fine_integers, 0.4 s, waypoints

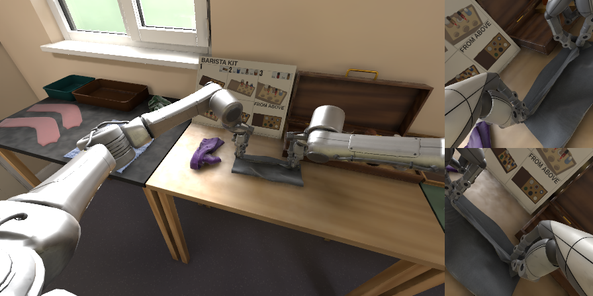R 691 -73 31, -19 -4 -98, 95 24 -19, 0, tips 18 47 132, 26 60 135, 6 58 133, -11 47 60. L 689 129 30, -19 5 -98, -93 29 20, 0, tips 18 -48 134, 27 -54 136, 5 -48 134, -11 -47 60. Base. Head 17 41. Camera 137 25 552, 71 22 -66, 29 -96 0
69144,-7340,3062,-18493,-23742,2276,0,1821,4730,13186,2558,5984,13457,642,5766,13327,-1067,4672,6035,68907,12877,3049,17807,-24239,-2414,0,1816,-4831,13419,2692,-5413,13576,497,-4790,13393,-1085,-4677,6039,0,0,0,2987,7216

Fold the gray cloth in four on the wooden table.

69262,-7372,2888,-18498,-23732,2293,0,1920,5977,12687,2374,5219,13143,642,5267,13127,-1065,4610,6045,69042,12959,2769,17831,-24246,-2420,31,2012,-6714,12584,2208,-4129,13044,534,-4188,13050,-1084,-4626,6027,11,-17,0,2985,7217
